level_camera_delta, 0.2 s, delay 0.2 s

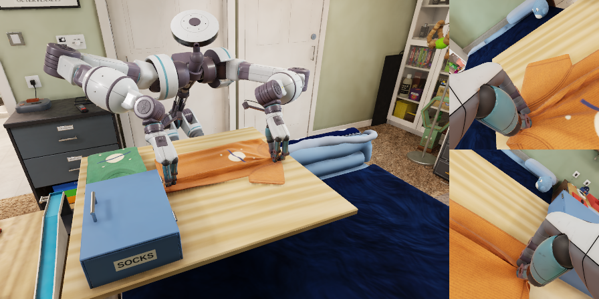R -195 525 789, 1 100 0, 37 -1 -93, 0, tips 20 45 154, 27 61 154, 7 62 154. L 183 526 940, -1 100 -1, -37 1 93, 0, tips 20 -46 154, 26 -66 155, 6 -63 153. Base. Camera 1407, -1 46 89, 100 2 0

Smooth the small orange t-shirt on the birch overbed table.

R498505505500500500500t505530488i501481492m500493496 L499505505500500500500t504469487i503522491m501507496 B500500500
